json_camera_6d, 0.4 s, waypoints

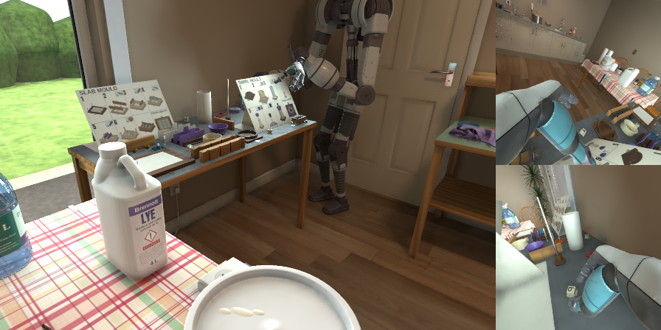R 3 -360 2069, 10 96 -28, -99 6 -16, 20, tips 22 30 153, 22 86 154, 9 54 93. L 201 -440 1801, -70 71 -11, -54 -42 74, 119, tips 21 14 152, 30 -130 154, 6 -130 154. Base. Camera 1304, 1 -92 -40
{"right": {"position": [0.003, -0.360, 2.069], "rotation": [0.139, -0.291, -0.947, -0.985, 0.057, -0.162], "gripper": 0.020, "thumb": [0.022, 0.030, 0.153], "index": [0.022, 0.086, 0.154], "middle": [0.009, 0.054, 0.093]}, "left": {"position": [0.201, -0.440, 1.801], "rotation": [-0.474, -0.572, -0.669, -0.536, -0.415, 0.735], "gripper": 0.119, "thumb": [0.021, 0.014, 0.152], "index": [0.030, -0.130, 0.154], "middle": [0.006, -0.130, 0.154]}, "base": [0.000, 0.000, 0.000]}

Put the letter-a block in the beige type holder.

{"right": {"position": [-0.007, -0.334, 2.061], "rotation": [0.125, -0.290, -0.949, -0.988, 0.050, -0.146], "gripper": 0.020, "thumb": [0.022, 0.030, 0.154], "index": [0.022, 0.086, 0.154], "middle": [0.009, 0.054, 0.093]}, "left": {"position": [0.201, -0.440, 1.801], "rotation": [-0.475, -0.572, -0.669, -0.535, -0.415, 0.735], "gripper": 0.119, "thumb": [0.021, 0.013, 0.152], "index": [0.030, -0.130, 0.154], "middle": [0.006, -0.130, 0.154]}, "base": [0.000, 0.000, 0.000]}
